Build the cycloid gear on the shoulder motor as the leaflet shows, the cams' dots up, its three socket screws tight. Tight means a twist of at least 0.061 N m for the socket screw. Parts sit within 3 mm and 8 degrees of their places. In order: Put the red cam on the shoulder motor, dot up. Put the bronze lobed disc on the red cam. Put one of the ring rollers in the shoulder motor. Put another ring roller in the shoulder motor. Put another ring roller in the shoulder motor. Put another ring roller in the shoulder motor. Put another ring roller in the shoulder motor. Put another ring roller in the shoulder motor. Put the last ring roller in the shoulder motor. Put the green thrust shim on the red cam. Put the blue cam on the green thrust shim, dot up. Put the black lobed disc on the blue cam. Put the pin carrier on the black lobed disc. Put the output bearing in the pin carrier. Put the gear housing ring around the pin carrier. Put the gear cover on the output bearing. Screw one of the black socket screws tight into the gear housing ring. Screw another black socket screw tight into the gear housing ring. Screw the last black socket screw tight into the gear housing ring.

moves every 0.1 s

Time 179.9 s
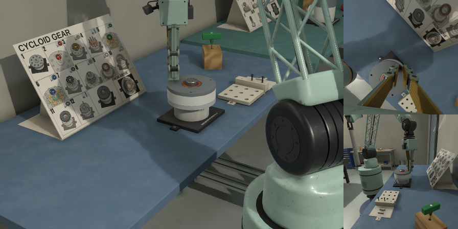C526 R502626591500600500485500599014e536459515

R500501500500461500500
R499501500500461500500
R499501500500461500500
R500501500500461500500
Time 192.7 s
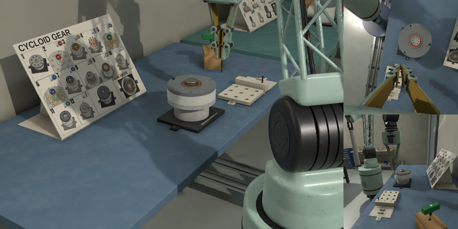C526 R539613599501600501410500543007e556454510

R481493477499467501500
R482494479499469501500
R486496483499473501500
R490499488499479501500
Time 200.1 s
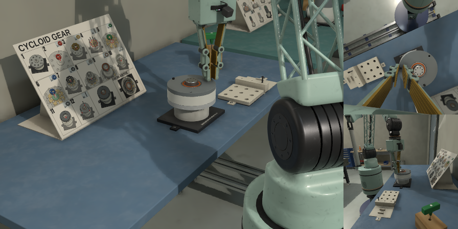C526 R531626589500600500409500458014e551454511

R500501500500496500500
R500501500500482500500
R500502500500469500500
R500502500500463500500
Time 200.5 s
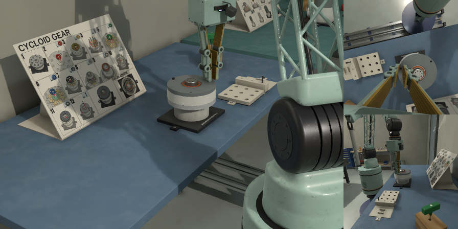C526 R531626589500600500423500437014e551455512

R500501500500461500500
R500501500500461500500
R500501500500461500500
R500501500500461500500
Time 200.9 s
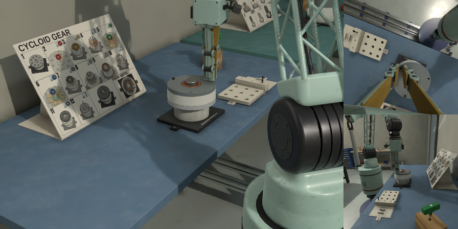C526 R530626589500600500472500404014e551455512

R501501500500461500500
R500501500500461500500
R500501500500461500500
R500501500500461500500
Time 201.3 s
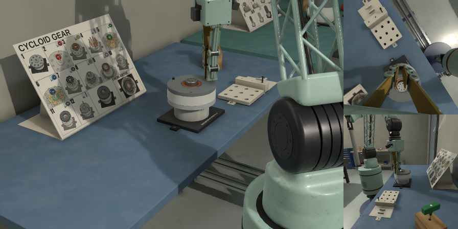C526 R531626589500600500532500405014e551455512

R500501500500461500500
R500501500500461500500
R500501499500461500500
R500501499500461500500
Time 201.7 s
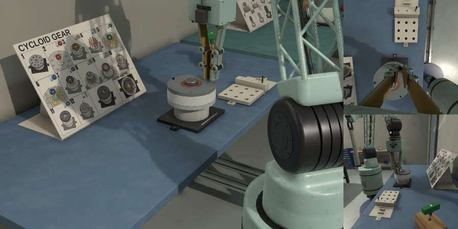C526 R531626589500600500580500440014e551455512

R499501500500461500500
R499501501500461500500
R500501500500461500500
R501501500500461500500
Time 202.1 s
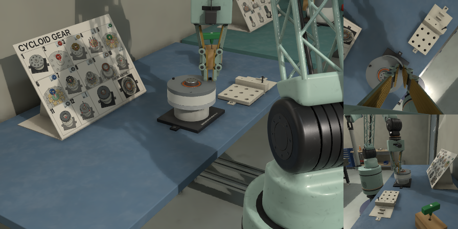C526 R530626589500600500600500496014e551455512

R500501500500461500500
R500501500500461500500
R500501500500461500500
R500501500500461500500
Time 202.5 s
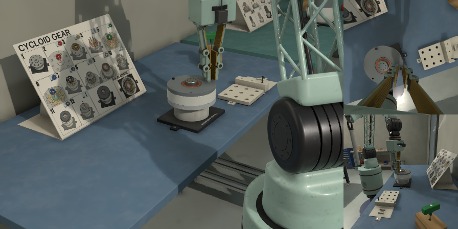C526 R530626589500600500584500554014e551455512

R500501500500460500500
R501501500500460500500
R501501500500461500500
R500501500500461500500
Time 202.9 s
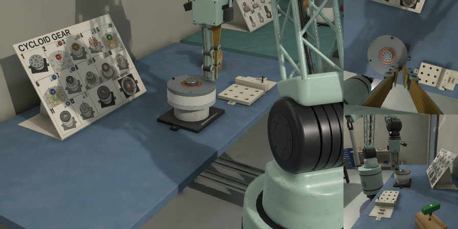C526 R531626589500600500538501592014e551455512

R499501500501461500500
R499501500500461500500
R500501499500461500500
R500501500500461500500
